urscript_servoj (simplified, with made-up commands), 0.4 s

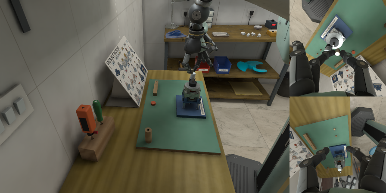R joints 121 38 -121 118 -59 20 -20, 463 -141 1079, -4 17 -98, -99 -17 1, 45, tips 0 -32 145, 23 102 129, 0 31 147, -23 103 129. L joints 116 30 -110 122 -71 15 56, 432 107 1081, 0 -2 -100, 58 82 -2, 10, tips 0 14 145, 23 -94 137, 0 -14 147, -23 -95 135. Torso joints 823. Base. Camera 310 859 1459, 36 -73 -58, -91 -41 -4
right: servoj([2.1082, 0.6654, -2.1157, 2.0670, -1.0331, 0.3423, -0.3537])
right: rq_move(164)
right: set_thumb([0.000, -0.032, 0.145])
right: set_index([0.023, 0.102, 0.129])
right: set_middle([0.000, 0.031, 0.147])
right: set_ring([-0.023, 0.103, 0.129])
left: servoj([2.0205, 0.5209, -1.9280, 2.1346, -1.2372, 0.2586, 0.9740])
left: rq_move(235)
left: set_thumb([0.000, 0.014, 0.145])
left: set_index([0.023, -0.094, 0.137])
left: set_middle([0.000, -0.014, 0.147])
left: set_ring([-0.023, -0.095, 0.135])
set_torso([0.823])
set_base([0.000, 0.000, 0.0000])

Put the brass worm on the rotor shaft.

right: servoj([2.1077, 0.6658, -2.1159, 2.0679, -1.0325, 0.3409, -0.3533])
right: rq_move(163)
right: set_thumb([0.000, -0.032, 0.144])
right: set_index([0.023, 0.102, 0.130])
right: set_middle([0.000, 0.030, 0.146])
left: servoj([2.0015, 0.4935, -1.9143, 2.1493, -1.2268, 0.2466, 1.0214])
left: rq_move(255)
left: set_thumb([0.000, 0.012, 0.144])
left: set_index([0.023, -0.099, 0.132])
left: set_middle([0.000, -0.011, 0.146])
set_base([0.000, 0.000, -0.0001])
